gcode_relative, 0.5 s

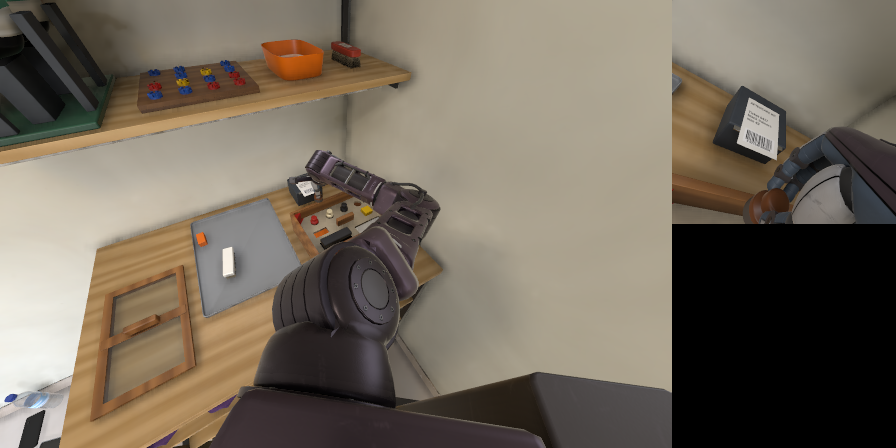R 194 -662 171, 0 -2 -100, 24 -97 2, 14, tips 12 25 105, 20 52 106, 5 52 105, -8 36 47, -18 35 43. Base. Head -83 49. Camera 58 -82 683, 8 -65 -75, -99 -12 0

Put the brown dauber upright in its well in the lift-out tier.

G91 G1 X-98.8 Y-58.7 Z-6.8 A-0.5 B-0.1 C-6.6 S0.4
